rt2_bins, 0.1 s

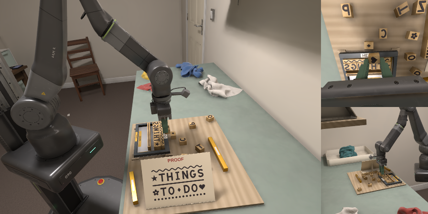R 446 202 82, 0 0 -100, 50 -87 0, 28. Base. Camera 681 -294 519, -38 76 -53, 92 39 -9

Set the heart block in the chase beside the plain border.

0 116 132 128 129 128 91 196 128 128 128
